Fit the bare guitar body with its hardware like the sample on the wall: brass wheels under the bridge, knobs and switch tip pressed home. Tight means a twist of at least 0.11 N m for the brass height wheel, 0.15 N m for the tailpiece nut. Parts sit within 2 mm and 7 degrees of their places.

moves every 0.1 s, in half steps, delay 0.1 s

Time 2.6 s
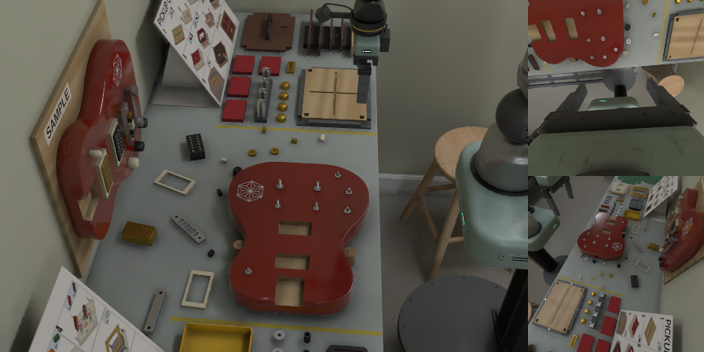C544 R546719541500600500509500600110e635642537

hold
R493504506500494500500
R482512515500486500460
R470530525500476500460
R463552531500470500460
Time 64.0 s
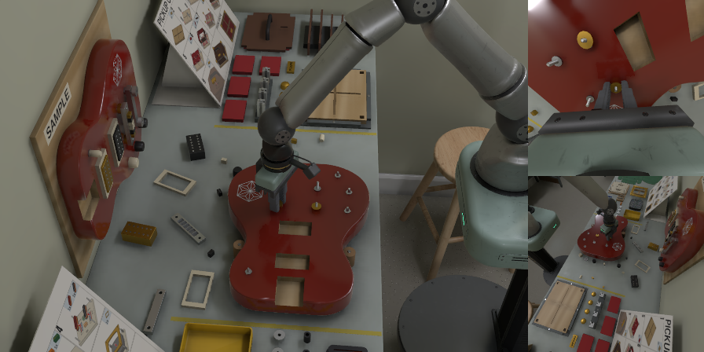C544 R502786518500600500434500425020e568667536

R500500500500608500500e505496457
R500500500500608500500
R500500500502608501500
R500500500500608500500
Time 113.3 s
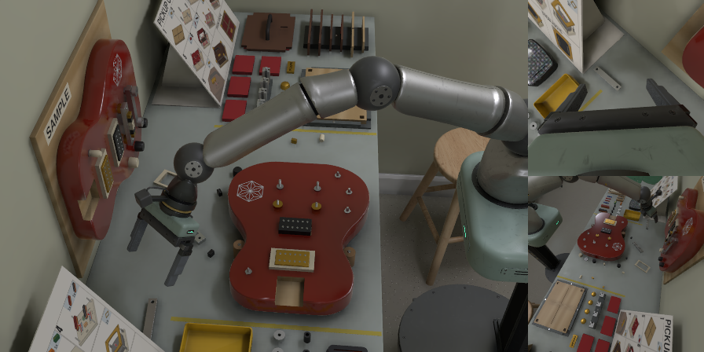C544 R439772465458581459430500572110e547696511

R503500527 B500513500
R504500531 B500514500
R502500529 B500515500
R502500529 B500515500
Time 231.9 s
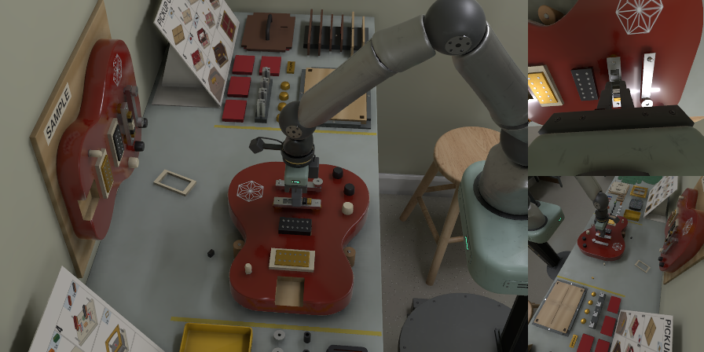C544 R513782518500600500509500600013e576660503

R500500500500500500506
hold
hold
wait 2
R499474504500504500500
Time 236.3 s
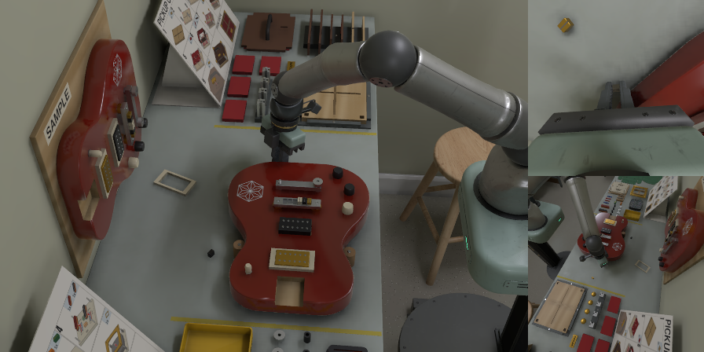C544 R504797562489599491563500422013e553682512

R508434503500494500500
R503426491500482500500
R504432467500454500500e535462485
R506448449500426500500
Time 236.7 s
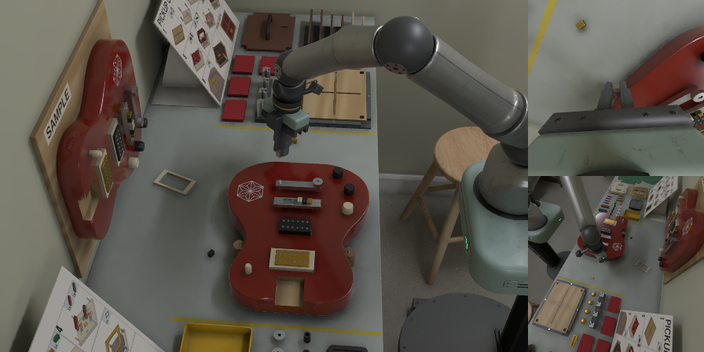C544 R505782560491599490576500435013e561673510

R508466439500412500500
R508480437499410497500
R508488437499408497500
R508492439500408500500
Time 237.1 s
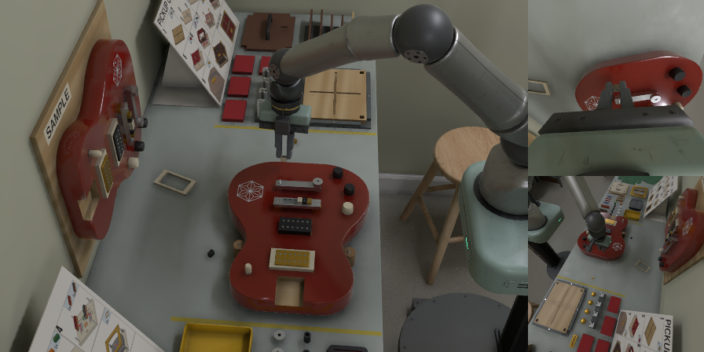C544 R507777546500599486600500499013e566667509

R509494440500408500500
R508496439498408499500e512492485
R508496439498408499500
R507496441500408500500
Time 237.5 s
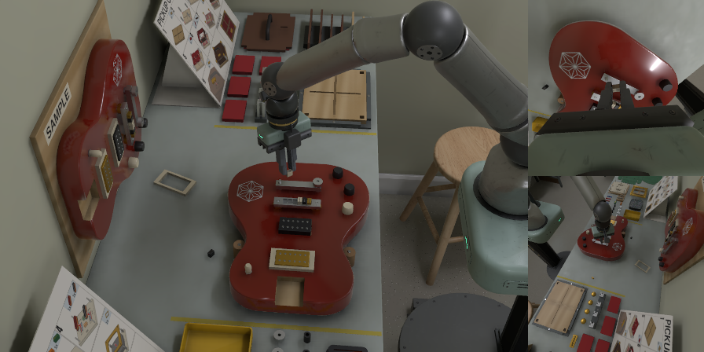C544 R509776532509599489576500565013e570665506

R507496441500408500500
R506498443500412500500
R504510455500428500500
R504520467500448500500
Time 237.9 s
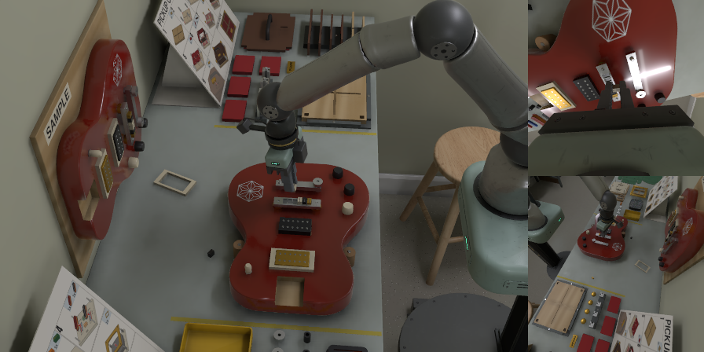C544 R510776520513599497521500598013e572663504

R502516482498474499500
R500506494500492500500
hold
hold
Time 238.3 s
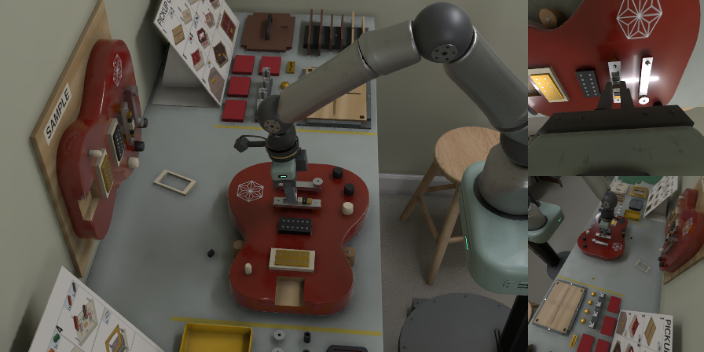C544 R510778518514599499509500600013e572664503

R501506503
R499512502
R500512500
R500508500
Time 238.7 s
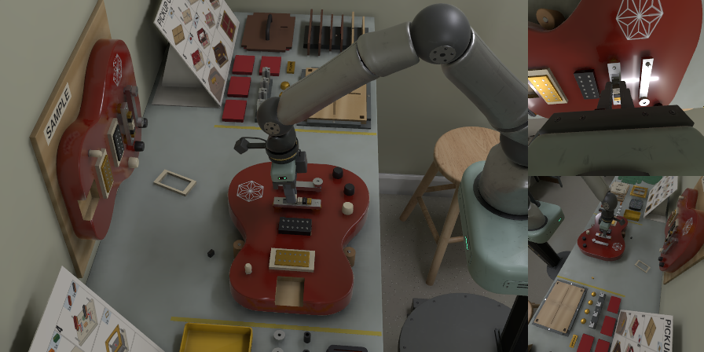C544 R510780518514599499509500600013e571665503

R500508500
R500508500
R500506500
hold
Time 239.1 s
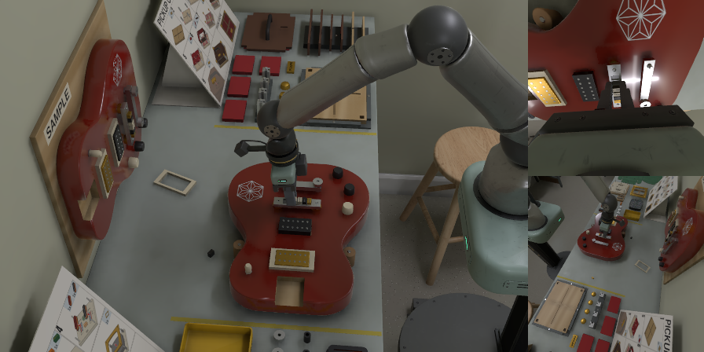C544 R510781518514599499509500600013e570665503

hold
R500502500500500500510
R500502500500500500506
hold
hold
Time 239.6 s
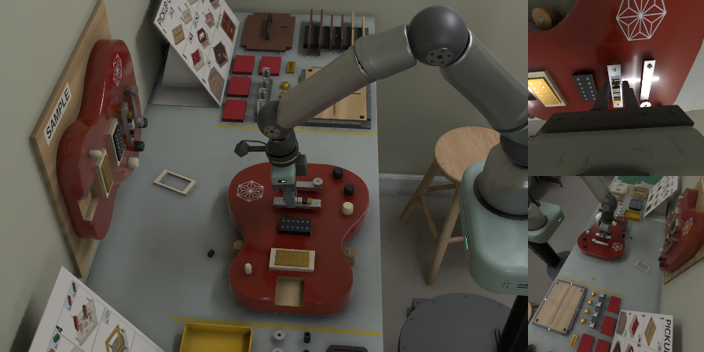C544 R510782518514599499509500600019e570665503

hold
hold
R492476497499502502500
R482454491499506502500
R458466480501516504500
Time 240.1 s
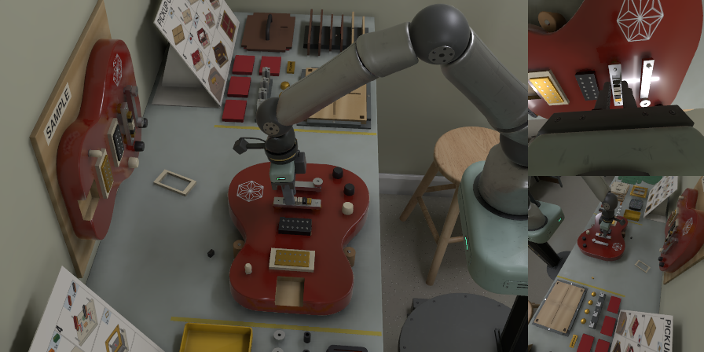C544 R508776517513599498511500599019e572664503

R431490468502524505507e473528475
R418510462502528505500e458546470
R416522461502530507500e453552472
R414528462502530507500
